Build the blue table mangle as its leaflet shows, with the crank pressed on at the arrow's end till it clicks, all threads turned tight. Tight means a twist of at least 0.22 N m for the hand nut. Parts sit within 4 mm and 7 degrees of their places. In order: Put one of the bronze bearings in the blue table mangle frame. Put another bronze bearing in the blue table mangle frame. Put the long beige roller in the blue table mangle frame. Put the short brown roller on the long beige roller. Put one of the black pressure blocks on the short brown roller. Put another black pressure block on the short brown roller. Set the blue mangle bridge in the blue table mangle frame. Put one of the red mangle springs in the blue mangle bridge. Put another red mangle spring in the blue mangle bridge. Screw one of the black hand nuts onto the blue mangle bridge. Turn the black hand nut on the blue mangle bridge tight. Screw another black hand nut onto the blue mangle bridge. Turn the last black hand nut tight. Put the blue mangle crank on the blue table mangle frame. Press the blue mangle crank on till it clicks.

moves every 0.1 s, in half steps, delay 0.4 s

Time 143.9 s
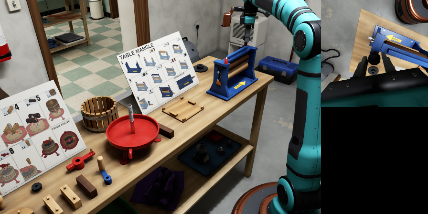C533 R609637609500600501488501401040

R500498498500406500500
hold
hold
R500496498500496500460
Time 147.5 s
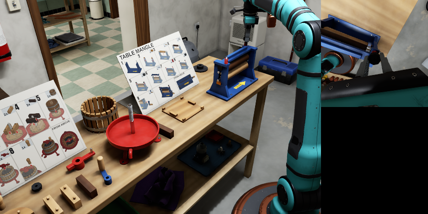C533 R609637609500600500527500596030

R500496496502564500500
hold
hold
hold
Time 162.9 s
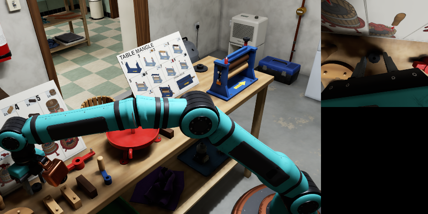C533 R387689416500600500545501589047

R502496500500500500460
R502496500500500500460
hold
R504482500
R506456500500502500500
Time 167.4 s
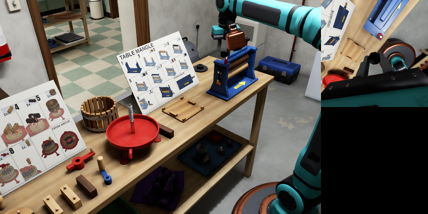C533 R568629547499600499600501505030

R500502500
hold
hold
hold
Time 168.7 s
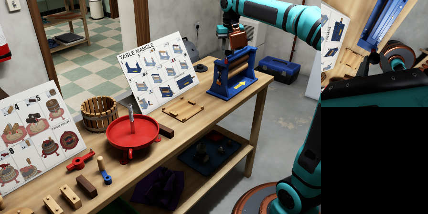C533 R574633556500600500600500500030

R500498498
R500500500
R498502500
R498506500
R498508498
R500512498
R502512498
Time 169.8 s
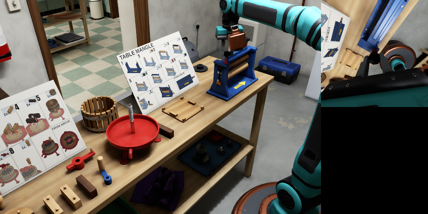C533 R573635556500600500600500500030

hold
hold
hold
hold
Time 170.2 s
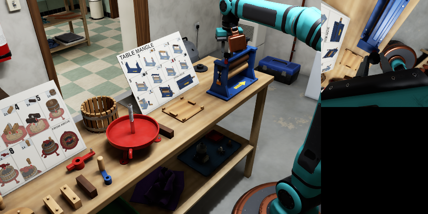C533 R573636557500600500600500500030

R500500498
R500500498502500500500
R500502498
R500504498
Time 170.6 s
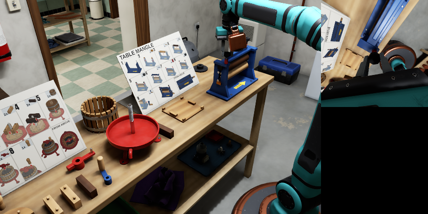C533 R573635556500600500600500500030

R500506498
hold
hold
hold
hold
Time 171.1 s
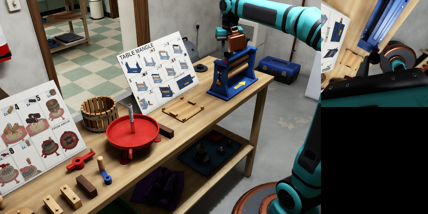C533 R573635556500600501600500500030

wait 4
R500498496500546500500
R500498496500592500500
R500498496500632502500
R500498496500644502500
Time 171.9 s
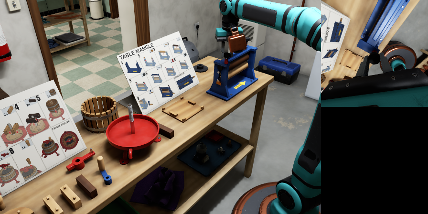C533 R573636557500600501600500500030

R500498496500646502500
R500498496500646502500
R500498496500646502500
R500498496500648502500
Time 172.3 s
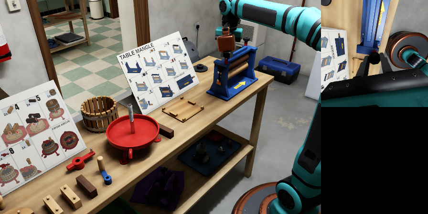C533 R573636557500600501588500453030

R500498496502648502500
R500498496502648502500
R502498494502646502500
R502498494502646502500
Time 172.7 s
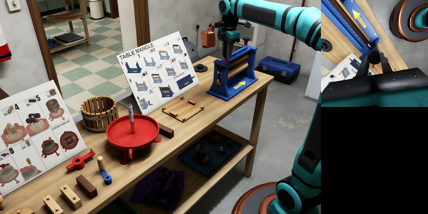C533 R573636557501600501526500403030

R500498494502646502500
R500498494502648502500
R500498494502648502500
R500498494502648502500
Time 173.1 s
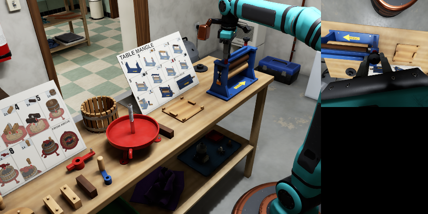C533 R573636557501600500446501416030

R500498494502646502500
R500498494500646502500
R500498494500646502500
R498498494500648502500
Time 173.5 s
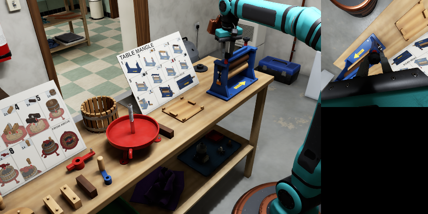C533 R573636557500600501402500482030

R498498494500648502500
R498498494500648502500
R498498494502646502500
R498498494502646502500
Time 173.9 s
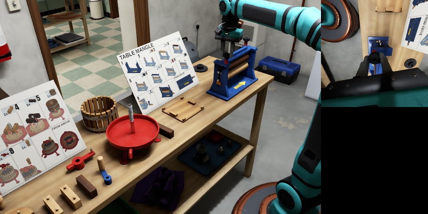C533 R573636557500600501420500560030

R498498494502646502500
R498498496502648502500
R498498496502646502500
R498498496502614502500
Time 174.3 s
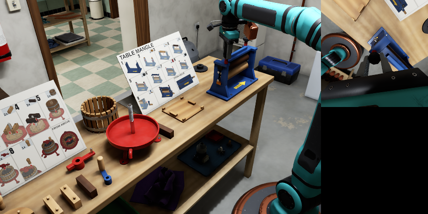C533 R573636557501600501490500600030

R498498496502570502500
hold
hold
hold
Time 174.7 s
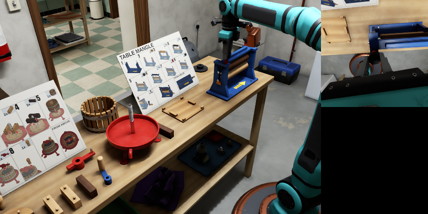C533 R573636557501600500566499575030

hold
R500498498500500500500
hold
hold
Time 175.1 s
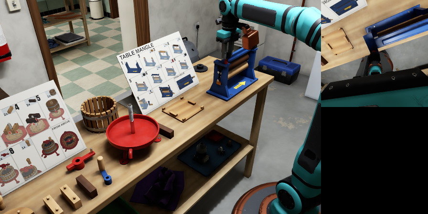C533 R573636557501600500580499560030

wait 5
R500498498500500500510
hold
hold
hold
R502498498502498500500
R500498498502464502500
R500498496502420502500
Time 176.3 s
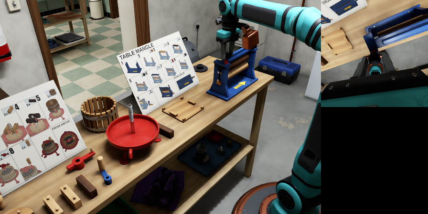C533 R573637557501600500580499560040

R498496496502382500500
R500496496500364500500
R500496498500360498500
R500498498500358498500
R500498498502358498500
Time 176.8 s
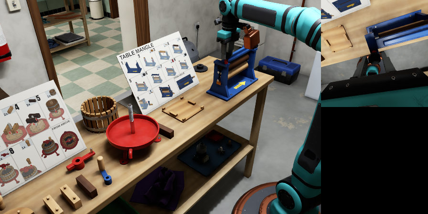C533 R573637557500600501569500572040

R500498496502358500500
R502498498502358500500
R502498498500358500500
R502498498500358498500
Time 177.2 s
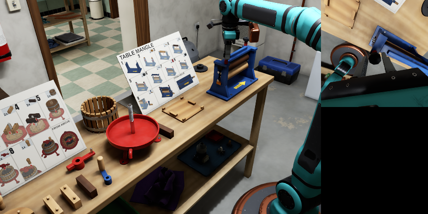C533 R573636557500600500499500600040

R500498498500358498500
R500498498502358500500
R500498498500358500500
R502498498500358500500
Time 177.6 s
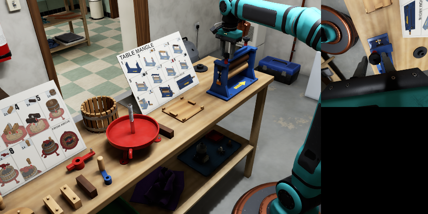C533 R573636556500600501427499569040

R500498498500358500500
R500498498500358500500
R500496498500358500500
R502496498500358500500
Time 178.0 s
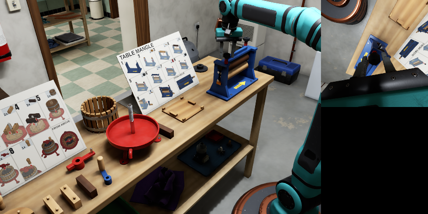C533 R573637556500600501400500495040

R502498498500358500500
R502498498500358500500
R500498498500358498500
R500498498500358498500
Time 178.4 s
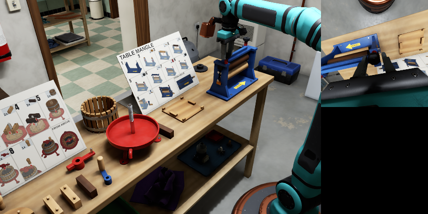C533 R573637556500600501434501425040

R500498498500358498500
R500498498500358500500
R500498498500358500500
R500498498500358498500
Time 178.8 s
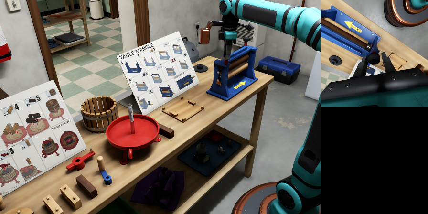C533 R573637556500600501509501400040

R502498498500382498500
R502498498500424498500
hold
hold
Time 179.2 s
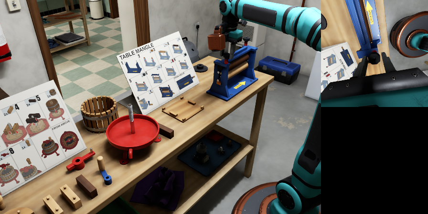C533 R573637556500600501578501437040

R500496496500498500460
hold
hold
hold
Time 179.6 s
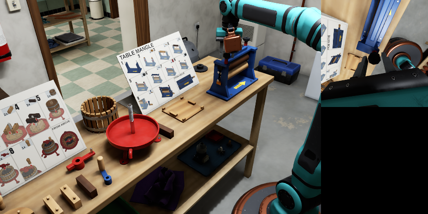C533 R573637557500600501599500485040

R500496498500526500500
R500498498500568500500
R500498498500608502500
R500498498500632502500
R500498496500640502500
